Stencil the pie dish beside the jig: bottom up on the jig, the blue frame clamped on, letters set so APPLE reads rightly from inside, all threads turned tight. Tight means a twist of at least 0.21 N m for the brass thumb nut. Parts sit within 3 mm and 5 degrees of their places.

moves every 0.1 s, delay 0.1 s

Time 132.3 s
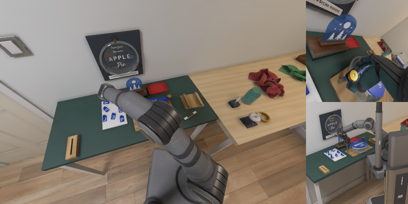C553 R472643351500600500584500554040t512513604i521565605m506565605e505568284

R501481500
R501478500
R501480500
hold
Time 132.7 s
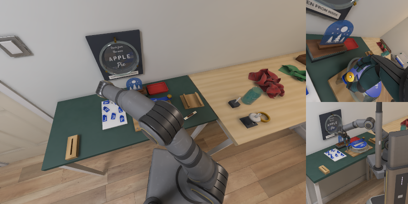C553 R472638351500600500584500554040t512513604i521565605m506565605e506567283

hold
hold
hold
hold
B498502500
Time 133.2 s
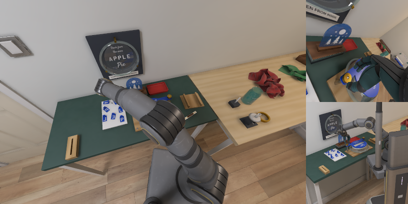C553 R472636351500600500584500554040t512513604i521565605m506565605e506566283

B493506500
B485513500
B477520500
R500499499 B469527500
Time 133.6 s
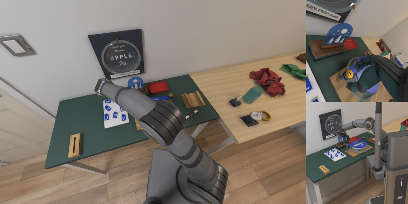C553 R471636351499600500584500554040t512513604i521565605m506565605e507566283

B463533500
B458538500
B453541500
B449544501
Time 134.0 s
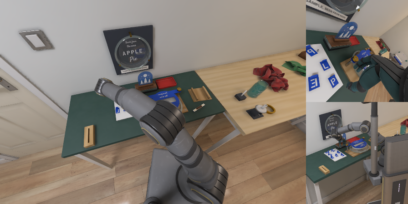C553 R472636351500600500584500554040t512513604i521565605m506565605e509566284

B447546501
B447547500
B448546500
B450545500
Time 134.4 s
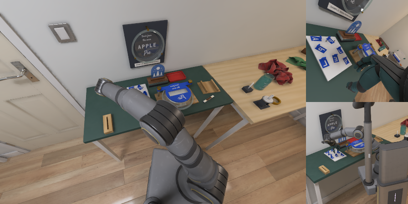C553 R472636351500600500584500554040t512513604i521565605m506565605e509566285

B453542500
B457538500
B463533501
B469527501
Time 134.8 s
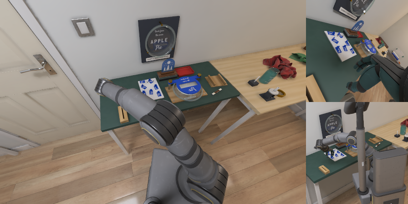C553 R472636351500600500584500554040t512513604i521565605m506565605e509566285

B476521500
B484514500
B492507500
hold
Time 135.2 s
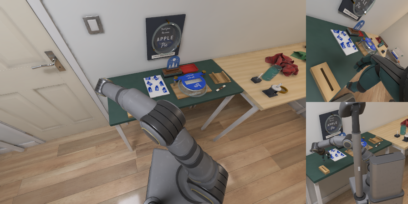C553 R472636351500600501584500554040t512513604i521565605m506565605e507566283

hold
hold
hold
R512499502t500504500i499496500m499496499
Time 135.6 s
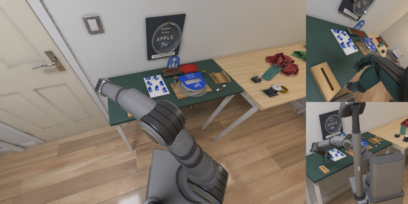C553 R472636351500600500584500554040t512513604i521565605m506565605e506566283

R525499505500501500500t500505500i499495500m499494499
R544498510i500495500m500495500
R558498513500502500500t500504500i500496500m500496500
R570498515i500496500m500496500
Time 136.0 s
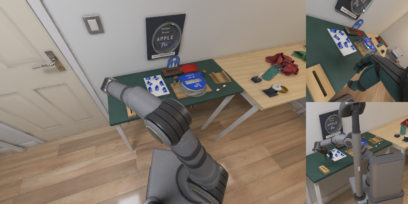C553 R480636353500600501584500554030t513517604i520560605m505560605e509564282

R577498516500502500500t500503500i500496500m500495500
R581499517500502500500t500503500i500496500m500496500
R582499517500502500500t500503500i500496500m500496500
R583498517500502500500t500504500i500495500m500496500
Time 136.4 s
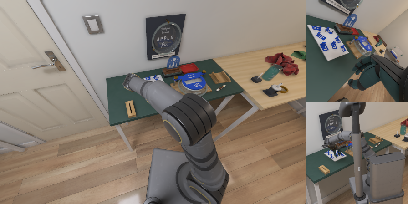C553 R503635358500600501585500552022t513521604i520555605m505555605e519558280

R583498517500503500500i500495500m500496500
R583498516t500504500i500495500m500496500
R583498516500503500500t500504500i500495500m500496500
R583498517t500504500i500495500m500496500
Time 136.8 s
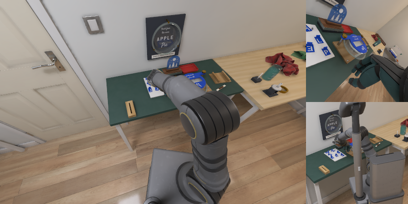C553 R528635363499600500587500550013t513525604i520549605m505550605e527554279

R583498517500502499500t500504500i500495500m500495500
R583498517500502499500t500504500i500495500m500495500
R583498517500502499500t500504500i500496500m500495500
R583499517500502500500t500504500
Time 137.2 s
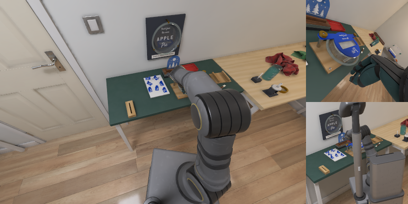C553 R554634368500600500588500548002t513529604i520544606m505544605e533554281

R582500517500503500500t500504500
R579503516t500504500
R574507515t500504500
R561511512501502499500t500501500i500499500
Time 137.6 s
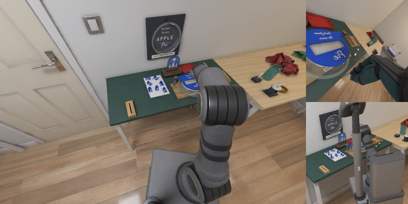C553 R579635373499600499589501545000t513533604i520542606m505542605e538556288

R545513509t500506498i499496499m500497499
R527511505t501512495i498493497m499494497
hold
R505503501500500500500t500502499i499499500m500499499
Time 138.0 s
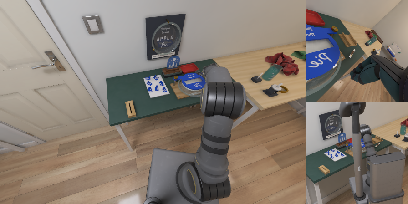C553 R593638375500600500590500544000t513535604i520540605m505540605e543560294

hold
hold
hold
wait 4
Ri501500500
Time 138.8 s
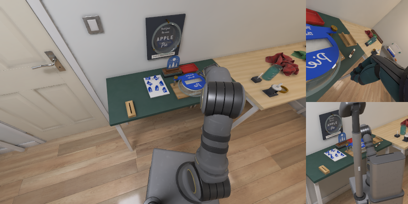C553 R593639375500600500590500544000t512534604i520540605m505541605e543561295

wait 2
R500510501
R499522501
R499538502
R499546502t500503499i499500500
R498544504
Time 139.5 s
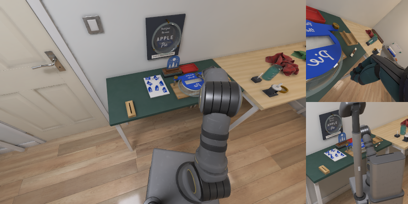C553 R593644376500600500590500544000t512534604i520540605m505541605e543562297

R496536506
R495523508i500499499
R495512508
R495505507
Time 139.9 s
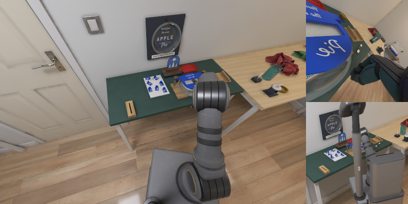C553 R592656377500600500590500544000t512534604i520541605m505541605e541568303

R496501506
hold
hold
R500500500
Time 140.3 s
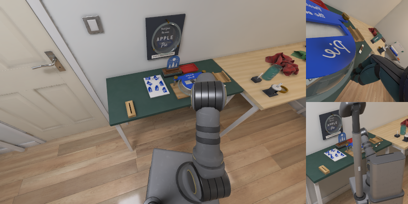C553 R591658379500600500590500544000t512534604i519539604m505541605e541569305

R503500496
R504500494
R505499494t500503499
hold
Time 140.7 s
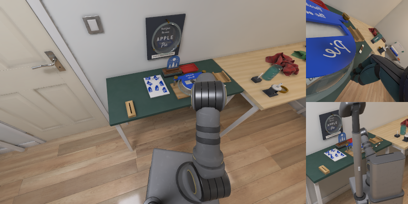C553 R591658379500600500590500544000t512534604i519539604m505541605e541569304

hold
hold
hold
R498500503
R496500506
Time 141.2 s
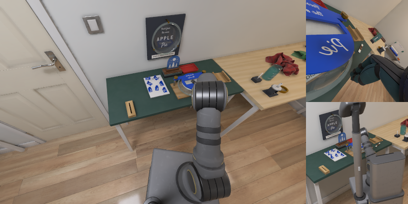C553 R592658378500600500590500544000t512533604i519539604m505541605e541568304

R495500507
R496500506
R498500504
hold
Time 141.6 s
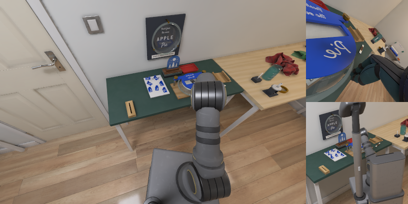C553 R591658379500600500590500544000t512533604i519539604m505541605e541569305

R501500499t500503499i501502501
R503500496
R504500495
R504500495
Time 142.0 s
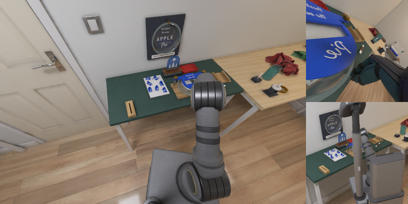C553 R591658379500600500590500544000t512534604i520540605m505541605e541569305

hold
hold
Ri499499499
hold
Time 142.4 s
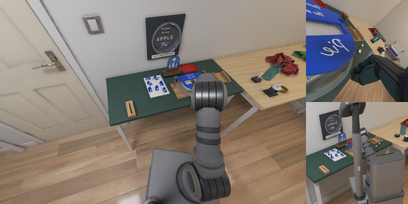C553 R592658378500600500590500544000t512534604i520541605m505541605e541569304

hold
R501499500
R501498500
R502489499
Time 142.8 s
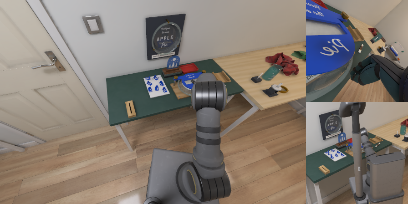C553 R592658378500600500590500544000t512534604i520541605m505541605e541569304

R502478498
R503463496
R502452496
R494447499500496500500t500499500i500502501m500502500
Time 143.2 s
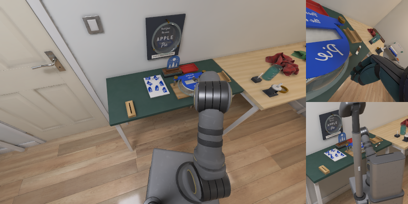C553 R592651377500600500590500544000t512534604i520541605m505541605e541566302

R483449504500491500500t499494500i501507501m500508500
R463462512500484500500t499491500i501512501m500511500
R445475519500478500500i500509500m500510501
R432487525500475500500t500495501
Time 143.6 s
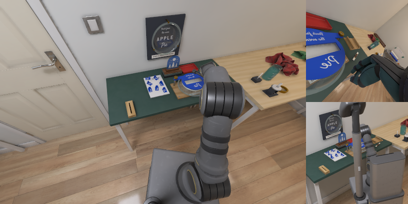C553 R586636379500600500585500553009t511528604i521549606m505550605e542560294

R426494527500474500500
R424498528500475500500t501500500i500501500
R424499528500475500500
R424500528500475501500t501501500
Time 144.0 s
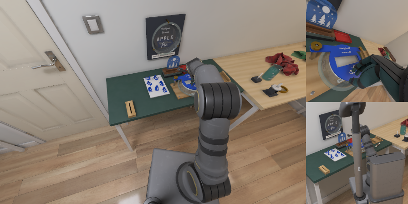C553 R563634388501600500567499574016t512525604i520553606m505553605e539559293

R424501528500474501500
R424504528500474501500
R425509527500473500500
R427518526500472500500
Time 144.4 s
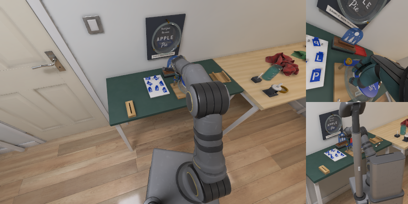C553 R539634397500600500544500590015t512526605i520553606m505553605e535562297

R431527525500471500500
R439535522500471501500
R448539519500473501500
R462537515501478501500
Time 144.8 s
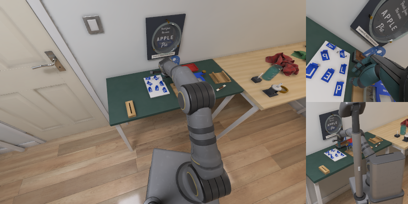C553 R518643404501600499515501599015t512526605i520553606m505553605e532570304

R473531511501484501500
R485520506501490501500
R493511503
hold
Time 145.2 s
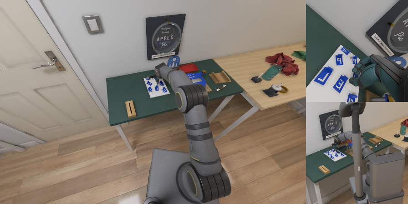C553 R509652408500600500497500600015t512526605i520553606m505553605e532578310

hold
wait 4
R501498499
hold
hold
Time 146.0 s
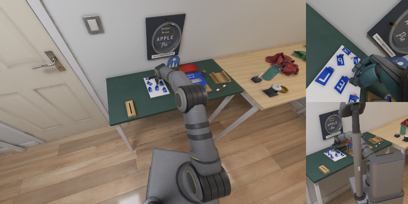C553 R509653408500600500497500600015t512526605i520553606m505553605e532579311

hold
R501500500
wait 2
R501508500
R501517500
R500524500
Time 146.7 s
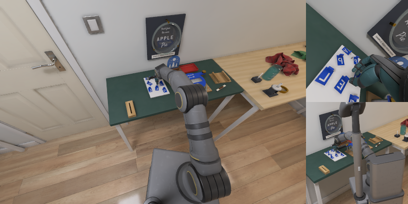C553 R509654408500600500497500600015t512526605i520553606m505553605e532579311

R500525500
R501518500
R501510500
hold
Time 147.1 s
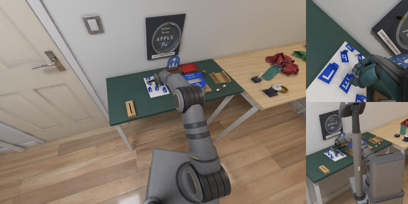C553 R509661408500600500497500600015t512526605i520553606m505553605e531582312

Rt500503500i500496500m500497500
Rt500505500i500494500m500494500
Rt500505500i500494500
Rt500505500i500494500m500494500
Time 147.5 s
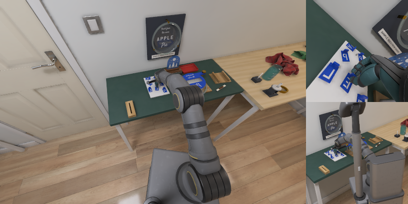C553 R509661408500600500497500600008t512529605i520549606m505550606e531582313

Rt500505500i500494500m500494500
Rt500502500m500496500
Rt501505498i499497498m500498498
Rt501510496i498496498m500497497
